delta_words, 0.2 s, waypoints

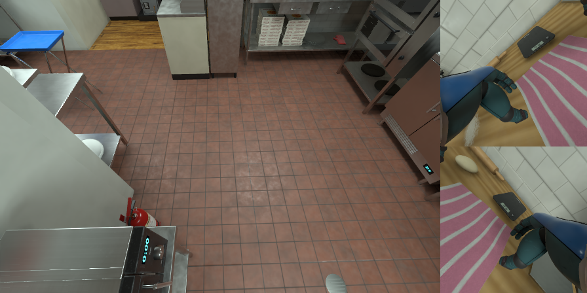R 2141 729 -716, 2 100 1, 97 -2 23, 56, tips 15 11 124, 21 82 125, 4 82 125. L 2086 728 -479, 2 100 1, -97 2 -23, 56, tips 15 -11 124, 21 -82 125, 4 -82 125. Base. Camera 838, 0 83 56, 100 1 0

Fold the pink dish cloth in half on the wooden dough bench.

R down 6 open 1t500500500i500500500m500500500 L down 6t500500500i500500500m500500500 B500500500
